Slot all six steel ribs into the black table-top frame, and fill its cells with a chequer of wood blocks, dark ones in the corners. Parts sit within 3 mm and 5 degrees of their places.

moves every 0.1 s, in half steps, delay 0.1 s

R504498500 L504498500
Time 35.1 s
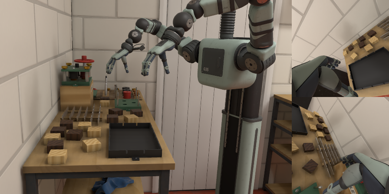C512 R468546611501600500414500449081t513490603i518589604m503590605r489590602e514488685 L510531503501600500586499550080t513510603i518411604m503411605r489410602e598460511

B502503497
B507510489
B514521478
B521531468
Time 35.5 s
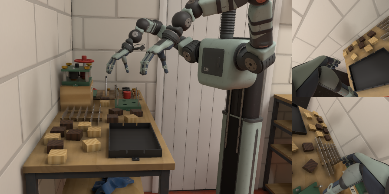C512 R468546612501600499412500452081t513490603i518589604m503590605r489590602e517488683 L507530503501600499588500547080t513510603i518411604m503411605r489410602e594460506

L501504488 B528539459
R502498492 B533545452
B536549447
B537551445
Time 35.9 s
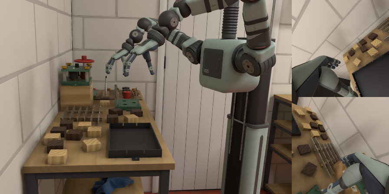C512 R467546606501600500406501465081t513490603i518589604m503590605r489590602e525488671 L490531493501600500594499535080t513510603i518411604m503411605r489410602e577460486

B537550445
B536548446
B533545450
B528539458
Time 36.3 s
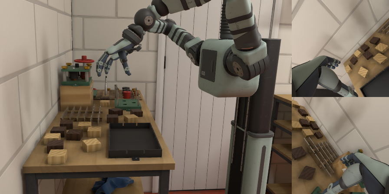C512 R465546603501600500402501481081t513490603i518589604m503590605r489590602e534488658 L470531487501600500598499519080t513510603i518411604m503411605r489410602e555460466

B523532466
B516523476
B508513487
hold
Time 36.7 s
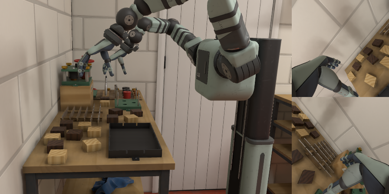C512 R464546601501600500401501488081t513490603i518589604m503590605r489590602e537488651 L460531485501600500599499511080t513510603i518411604m503411605r489410602e543460458

hold
hold
hold
hold
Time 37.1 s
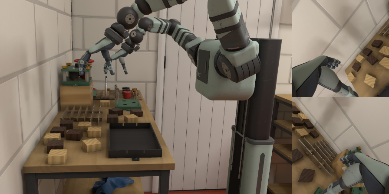C512 R465546602500600499401500488081t513490603i518589604m503590605r489590602e537488651 L461531487501600500599499511080t513510603i518411604m503411605r489410602e543460458

hold
hold
hold
hold
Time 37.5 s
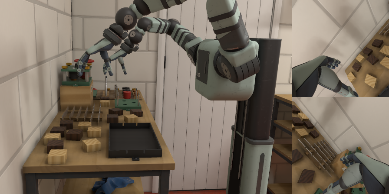C512 R464546601501600500401501488081t513490603i518589604m503590605r489590602e537488651 L460531486501600500599499511080t513510603i518411604m503411605r489410602e543460458

hold
R502502498 L502504498
R502512498e498512498 L502514498e496516502
R502522498e498524498 L502522498e498526502
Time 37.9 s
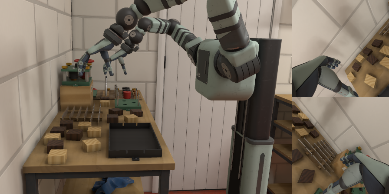C512 R465547602501600500401501488081t513490603i518589604m503590605r489590602e537489651 L460532486501600500599499511080t513510603i518411604m503411605r489410602e543461458

R502520498e498524498 L502520498e498526502
hold
hold
hold
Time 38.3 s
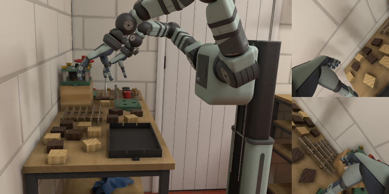C512 R464550602501600499401500488081t513490603i518589604m503590605r489590602e537492651 L460535486501600500599499511080t513510603i518411604m503411605r489410602e543464458

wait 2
R502500500
Lr500501500
L504500500i501500500m501500500r500517501
Li502500500r501544490
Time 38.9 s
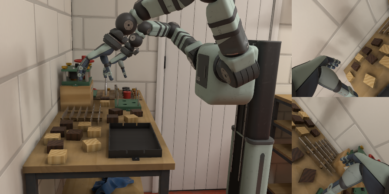C512 R464550602501600499401501488081t513490603i518589604m503590605r489590602e537493651 L460535486501600500599499511080t513510603i518411604m503411605r489411602e543464458

Lm502500500r502552464
Lr502536457
hold
hold
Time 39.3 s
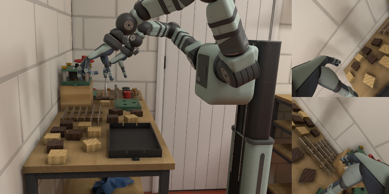C512 R465550602501600499401501488081t513490603i518589604m503590605r489590602e537493651 L460535486501600500599499511080t513510603i520411604m505411605r491467565e543464458

Lr500500495
Lr500499496
Rr500499500
Ri501500500m501500500r500483501
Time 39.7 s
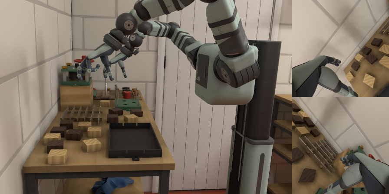C512 R465550602501600499401500488081t513490603i518589604m503590605r489590602e537492651 L460535486501600500599499511080t513511603i520411604m506411605r492467557e543464458

Ri502500500r501456489
Rm502500500r502448464
Rr502466456
Rr501489467
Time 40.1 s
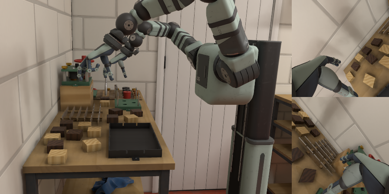C512 R465550602501600499401501488081t513490603i520589604m505590605r491538579e537492651 L460535486501600500599499511080t513511603i520411604m506411605r492466556e543464458

hold
Rr500500495
R502500498t500502501i500496501m500498500
R498504494t500505501i500492501m500495500
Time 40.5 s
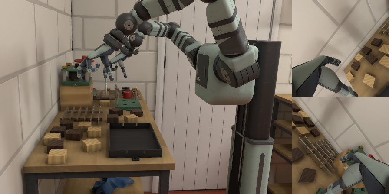C512 R464550602501600499401500488081t513489603i520589604m505590605r491534556e537493651 L460535486501600500599499511080t513511603i520411604m506411605r492466556e543464458

R493508490t500508501i500490501m500492500
R491510488t500510501i500490500m500490500
R489512489t500510500i500490500m500489500
R485518485t500511500i500489500m500489500
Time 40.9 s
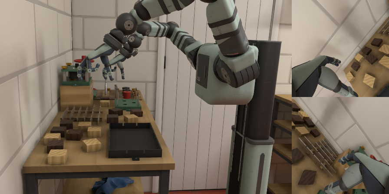C512 R463553600501600500401501488066t513499605i520576605m505580605r491534556e534492649 L460535486501600500599499511080t513511603i520411604m506411605r492466556e543464458

R481522481t500511500i500489500m500489500
R479524479t500511500i500489500m500489500
R479526477t500511500i500489500m500489500
R477528477t500510500i500489500m500489500
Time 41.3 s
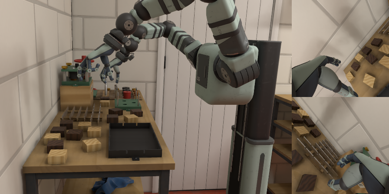C512 R458558596501600500401501488039t513513605i520562606m505566605r491534556e528491645 L460535486501600500599499511080t513511603i520411604m506411605r492466556e543464458

R475530477t500510500i500494500m500489500
R475530475t500509500i500495500m500495500
R475530475t500504500m500495500
R475528475t500500499m500499499
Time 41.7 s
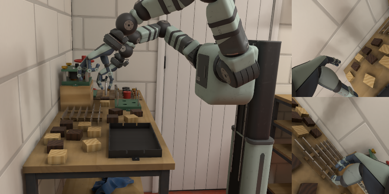C512 R452565591501600499401501488018t513524605i520553606m505555605r491534556e521491639 L460535486501600500599499511080t513511603i520411604m506411605r492466556e543464458

R475528475500500502500t500506498i500496499m500495499r500500499
R475530475t500502500i500500499m500499500r501500500
R475530477i500501500r500499500
R477530477r500500501
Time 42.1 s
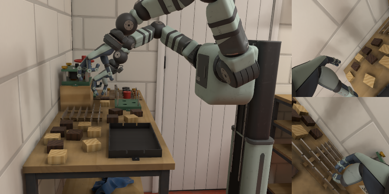C512 R446572586500600499401500488012t513527604i520551605m505551605r492534555e514493633 L460535486501600500599499511080t513511603i520411604m506411605r492466556e543464458

R481528481
R487528487
R492526492502500502500
R496526494
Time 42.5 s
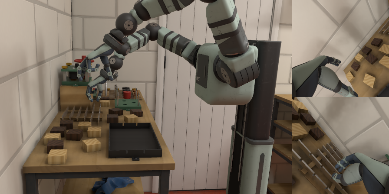C512 R442578582500600500401500488014t513526605i520552605m505552605r492534556e509496628 L460535486501600500599499511080t513511603i520411604m506411605r492466556e543464458

R498524494
R498518496
R502514498
R502512500
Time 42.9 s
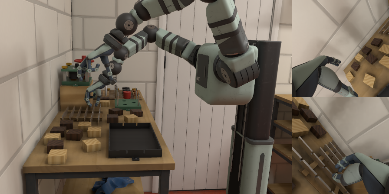C512 R441583581500600500401500488014t513526605i520552605m505552605r492534556e507498627 L460535486501600500599499511080t513511603i520411604m506411605r492466556e543464458

R502512500e496516504
Re496514502
hold
hold
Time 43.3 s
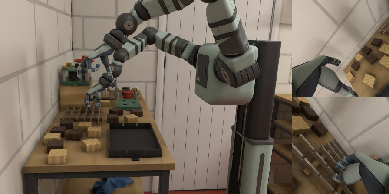C512 R441586581500600500401500488014t513526605i520552605m505552605r492534556e507500627 L460535486501600500599499511080t513511603i520411604m506411605r492466556e543464458

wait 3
R504498498
hold
hold
R504498500
hold
R502500500
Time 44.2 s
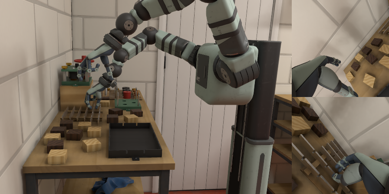C512 R441585581500600500401500488014t513526605i520552605m505552605r492534556e507500627 L460535486501600500599499511080t513511603i520411604m506411605r492466556e543464458

R500510500500498500500
R500520500
R500524500
R500520500
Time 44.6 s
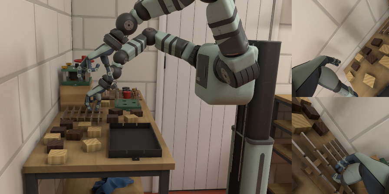C512 R441589581500600500401500487014t513526605i520552605m505552605r492534556e506502627 L460535486501600500599499511080t513511603i520411604m506411605r492466556e543464458

R500510500
hold
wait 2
R502498498
Re498516506
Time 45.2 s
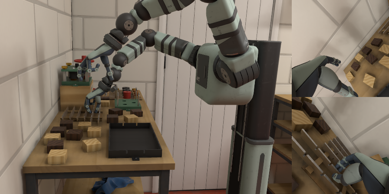C512 R440591581500600500401500487014t513526605i520552605m505552605r492534556e506503627 L460535486501600500599499511080t513511603i520411604m506411605r492466556e543464458

Re501526514
Rt500503500i500497500m500498500
Rt500506500i500494500m500495500
L502498498
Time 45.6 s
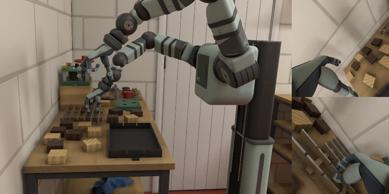C512 R440591581500600500401500488011t513528605i520551606m505551605r492534556e506506629 L460535486501600500599499511080t513511603i520411604m506411605r492466556e544464458

Rt500505500i500494500m500495500
Rt500505500i500494500m500495500
Ri500497500m500495500
Rt500504498i499497498m500499499r500500499
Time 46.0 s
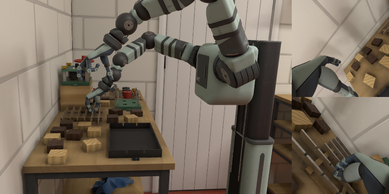C512 R440591581500600500401500488002t513532605i520546607m506546606r492534556e506506629 L460535486501600500599499511080t513511603i520411604m506411605r492466556e543464458

R504500500t501509496i499495497m499497497r500500498
Rt501513495i499494497m499495497r500500497
Ri499495497
Ri498495497m500496498r500500498
Ri498495497r500500498
